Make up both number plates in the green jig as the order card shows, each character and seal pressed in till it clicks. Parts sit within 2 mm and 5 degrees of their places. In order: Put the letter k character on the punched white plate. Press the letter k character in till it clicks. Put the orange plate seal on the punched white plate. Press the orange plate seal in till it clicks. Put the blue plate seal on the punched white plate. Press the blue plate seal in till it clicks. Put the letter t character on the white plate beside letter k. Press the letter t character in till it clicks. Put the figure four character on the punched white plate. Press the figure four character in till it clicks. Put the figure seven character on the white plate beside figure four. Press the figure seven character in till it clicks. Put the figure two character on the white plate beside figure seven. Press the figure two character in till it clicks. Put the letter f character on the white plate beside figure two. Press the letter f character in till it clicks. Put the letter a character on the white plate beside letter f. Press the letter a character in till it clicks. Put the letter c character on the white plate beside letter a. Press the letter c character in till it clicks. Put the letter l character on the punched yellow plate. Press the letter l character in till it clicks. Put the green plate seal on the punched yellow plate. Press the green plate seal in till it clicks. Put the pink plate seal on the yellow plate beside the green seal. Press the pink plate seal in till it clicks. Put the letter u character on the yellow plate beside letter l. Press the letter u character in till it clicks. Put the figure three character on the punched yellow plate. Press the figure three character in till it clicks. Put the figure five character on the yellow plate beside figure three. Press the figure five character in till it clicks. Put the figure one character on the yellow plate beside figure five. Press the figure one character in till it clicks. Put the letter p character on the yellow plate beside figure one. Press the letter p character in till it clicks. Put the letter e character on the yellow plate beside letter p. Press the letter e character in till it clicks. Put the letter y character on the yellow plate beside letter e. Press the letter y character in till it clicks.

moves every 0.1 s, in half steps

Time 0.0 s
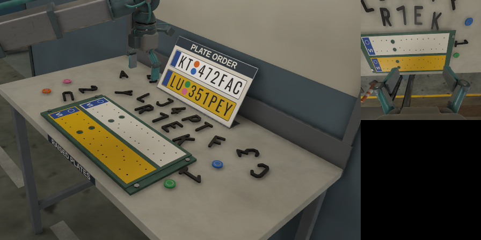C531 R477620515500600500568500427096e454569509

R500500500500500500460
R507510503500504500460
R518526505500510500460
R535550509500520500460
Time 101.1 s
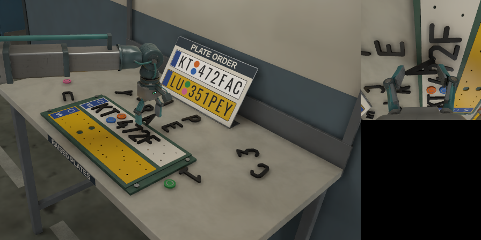C531 R482670531500600500426501432075e458613523

R550500350500532500500
R543508367500528500500
R536516390498524499500
R526518422498516499500
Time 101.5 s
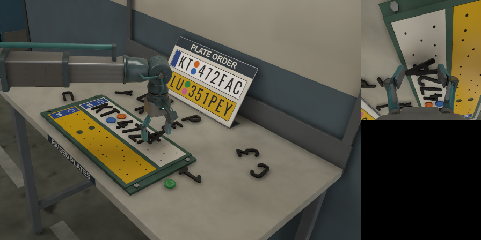C531 R490671507500600501416501446075e465613502

R517516451498510499500
R508510475
hold
hold
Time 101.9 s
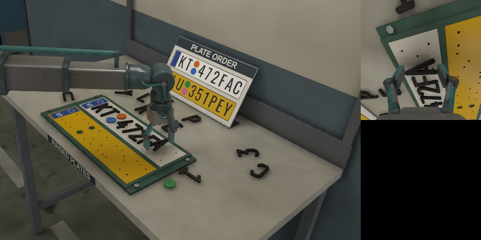C531 R492673501501600500414501450075e467615497

hold
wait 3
R496504505500502500500
R495508507
R493512508
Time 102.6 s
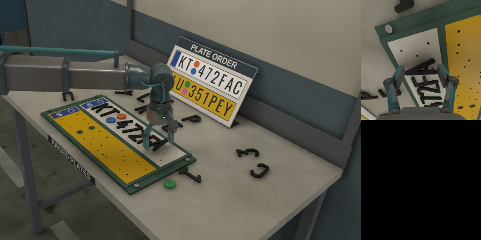C531 R491674501501600500413500450075e466616498

R495514507
R497514503
R499514502
R500514500
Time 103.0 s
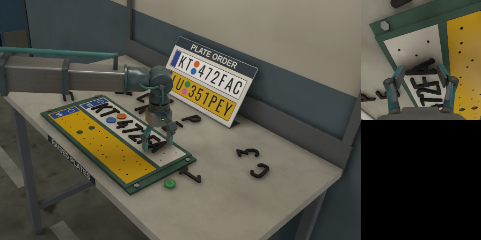C531 R491676502501600500413500450075e466618498

R500512500
R500508500
hold
hold
R500502500500500500510
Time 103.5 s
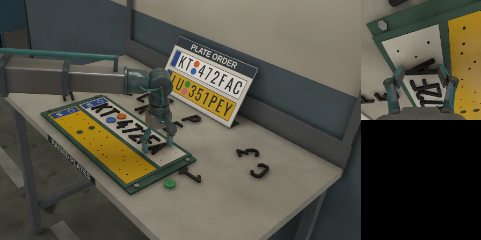C531 R491678502501600500413501450075e466619498

R500502500500500500508
hold
hold
R500498500
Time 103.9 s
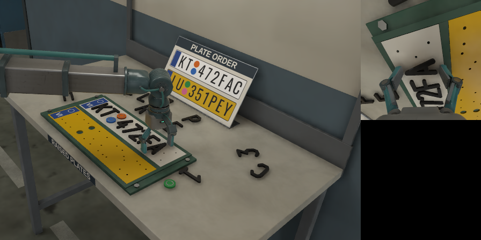C531 R491678502501600500413501450083e466619498

R500484500
R500472500
R502474501
R504484501
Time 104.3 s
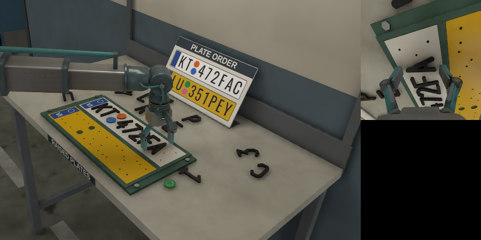C531 R491675502501600500413501450083e466617498

hold
hold
R500500500499500502460
R500500500499500502460
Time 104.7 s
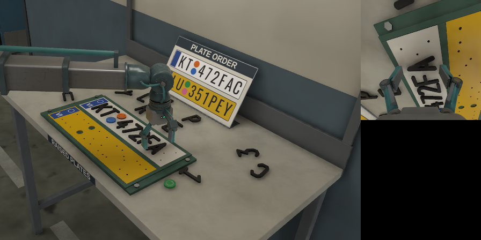C531 R491674502501600500413500450082e466616499

R500500500500500500460
R500500500500500500460
R500500500500500500469
hold
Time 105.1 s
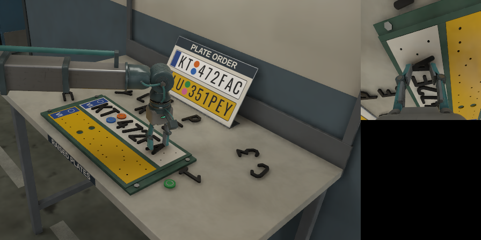C531 R491674502500600500413500450042e466616499

hold
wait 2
R500506500
R500514500
R500526500
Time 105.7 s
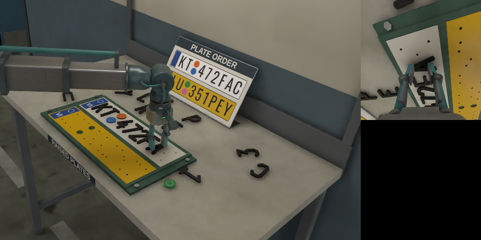C531 R491674502500600500413500450032e466616499

R500536500
R500538500
R500538500
hold
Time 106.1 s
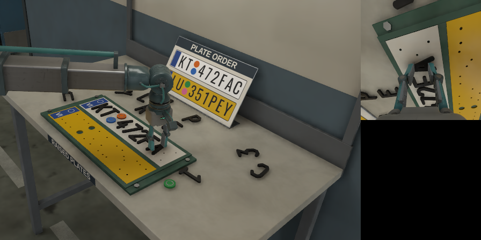C531 R491675502501600500413501450034e467617498

hold
R502512501
R504490500499500502500
R523480496499498502503
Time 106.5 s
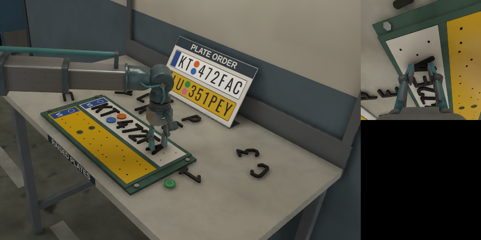C531 R491674502500600500413501450033e467617498

R547472490500494500540
R579476484500490500540
R609486478500486500540
R632494474500484500540
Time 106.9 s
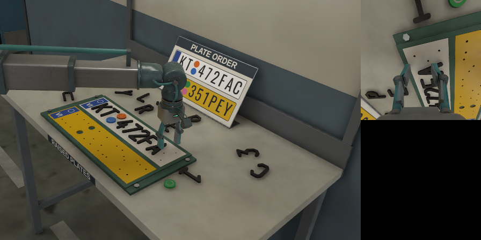C531 R503671500500600500416500446055e478613497

R643496470500482500500
R647498469498482499500
R649498470498482499500
R649500470501482498500
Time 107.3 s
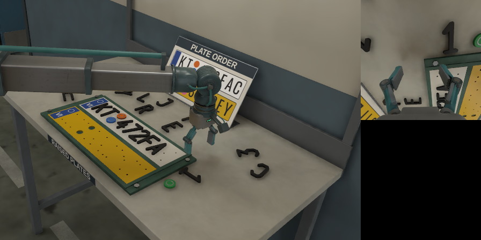C531 R524670496500600500421500439083e502613493

R649500470501482498500
R649500470501482498500
R645500470500482500500
R629506473500484500500
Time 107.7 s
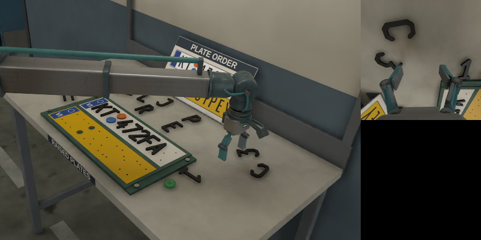C531 R552670490500600500429500430083e528613488

R605512478500486500500
R574514486
R546512492499494497500
R523508496
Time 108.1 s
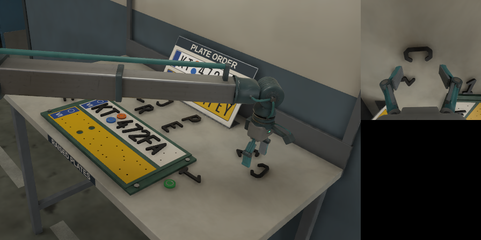C531 R567672487500600500434500425083e542615485

hold
R503502499500500500500
hold
hold
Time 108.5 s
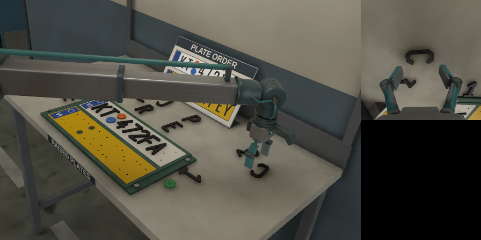C531 R568673486500600500434500425083e543615485

hold
hold
R503512499500498500500
R507524498
R508532497500496500500
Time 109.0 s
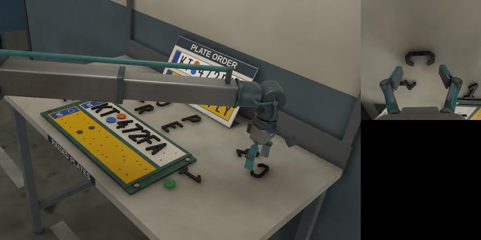C531 R569675486500600500435500424083e544617485

R507534498
R503530499
R501524498
R500514500
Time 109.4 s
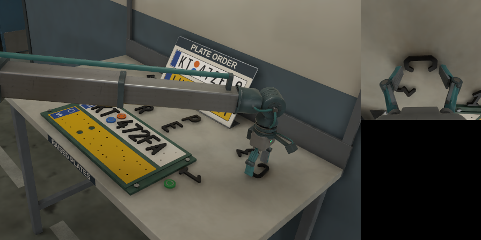C531 R570679486500600500436500424083e545621485

hold
R500502500
R500502500500500500460
R500500500500500500460
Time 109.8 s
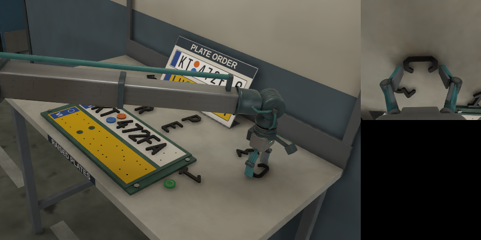C531 R570680486500600500436500424082e545622485

R500500500500500500460
R500500500500500500460
R500500500500500500490
R500500500500500500490
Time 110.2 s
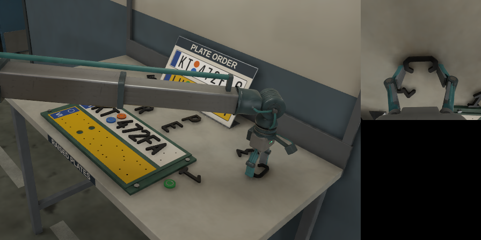C531 R570680486500600500436500424073e545622485

R500500500500500500490
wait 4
R500478500
R498458499500498500500
R489446502500486500500
R473450503500468500500
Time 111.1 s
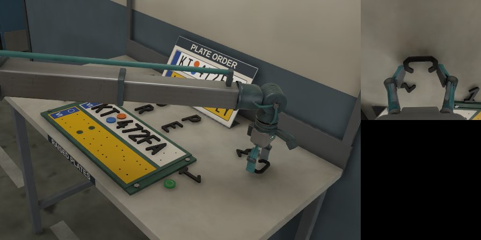C531 R569675486500600500437500422073e544617485

R455464504500444500500
R440476505500426500500
R429486507500412500500
R422494506500404500500
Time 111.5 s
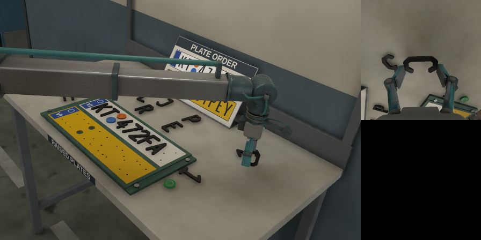C531 R560670487500600500471500404073e535613485

R420500508500400500500
R420500508500400500500
R420500508499400502500
R420500508499398502500
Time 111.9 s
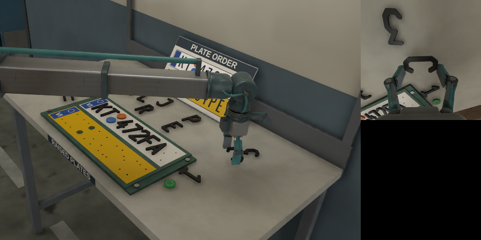C531 R547670488500600500529500404073e521612486

R420500508499398502500
R418500507500398500500
R418500507500398500500
R418500507500398500500
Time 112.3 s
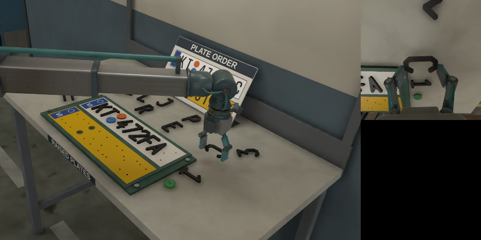C531 R533670489500600500578500437073e508612488

R420502508500398500500
R420502508500400500500
R420500508500400500500
R420500508500398500500
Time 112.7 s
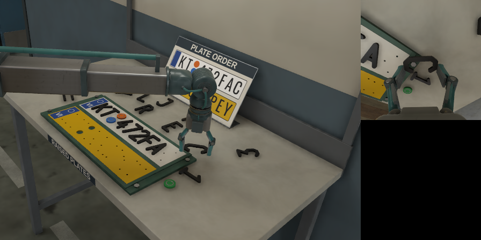C531 R519670491500600500600500492073e494613489

R420500508500398500500
R422500506500400500500
R431504506500412500500
R442510505499426502500
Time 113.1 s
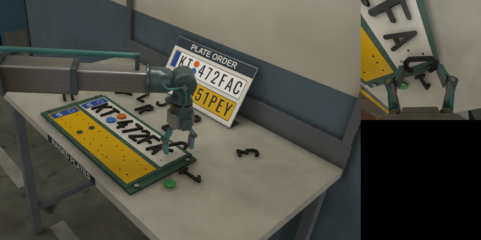C531 R506670492501600500588499548073e481613489

R460512504499448502500
R475512503500468500500
R487508501500484500500
R496504500
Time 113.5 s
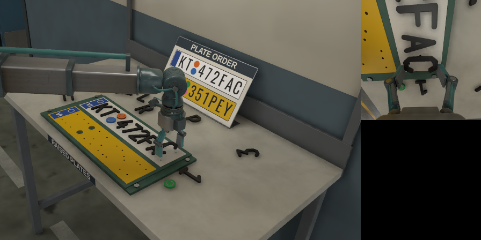C531 R500672492500600500574500568073e475614490

hold
hold
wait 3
R501504498
R504510495
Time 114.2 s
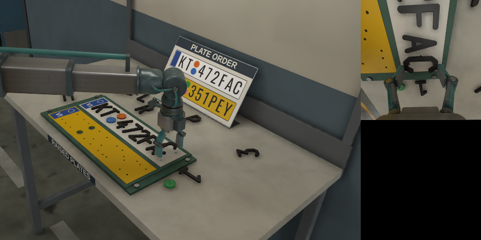C531 R500672492500600500573500568073e475615490

R506516496
R506520496
R503520499
R501518498
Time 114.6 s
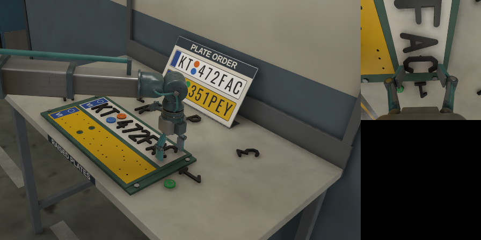C531 R501675492500600500573500568073e476617489

R500514500
R500512500
R500508500
hold
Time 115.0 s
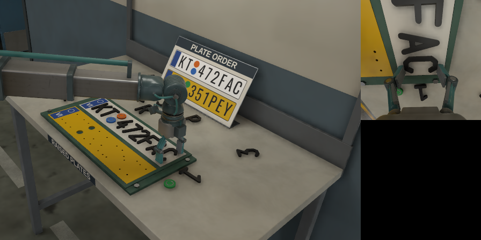C531 R501677492500600500573500568073e476619489

hold
R500502500500498500510
R500502500500498500508
hold
hold
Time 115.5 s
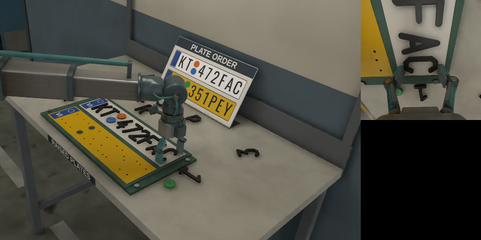C531 R501678492500600500573500569079e476619489

hold
hold
R500498500
R500488500
R499478502
